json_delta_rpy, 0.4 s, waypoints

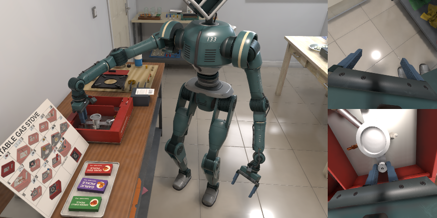R 575 -438 864, 0 0 -100, 90 44 0, 24. L 223 370 469, 51 -17 -84, -35 -94 -2, 110. Base. Camera 1271 522 1618, -71 -46 -53, -54 84 -1

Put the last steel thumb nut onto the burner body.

{"right": {"position": {"x": 2.6, "y": -0.5, "z": -3.1}, "rotation": {"roll": -0.1, "pitch": -0.1, "yaw": -49.9}, "grip": 0.00}, "left": {"position": {"x": 0.2, "y": 0.0, "z": 0.0}, "rotation": {"roll": 0.0, "pitch": 0.1, "yaw": 0.0}}, "base": {"forward": -0.2, "left": -0.1, "turn_left": 0.0}}
